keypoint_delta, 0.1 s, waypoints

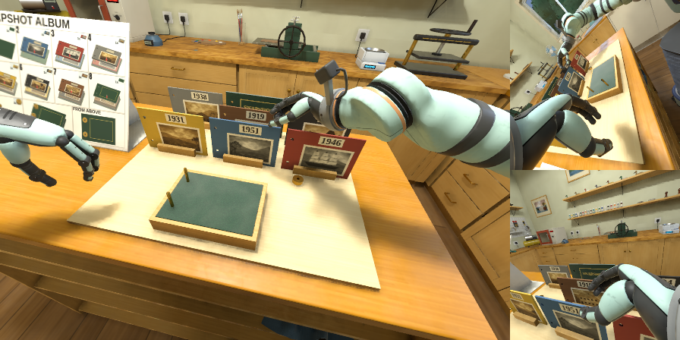R 53 189 379, -80 58 19, 21 -2 98, 28, tips 12 19 104, 20 59 105, 5 60 105. L -281 231 227, 0 100 0, -91 0 -41, 36, tips 13 -15 104, 20 -63 105, 6 -64 105. Base. Head -10 23. Camera 332, 4 66 75, 100 -6 0

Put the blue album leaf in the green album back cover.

R501500500499499504498500496t501499500i500501499 L500500500504500502496500498t500501500i500500500m500500500 B500500500 E504500
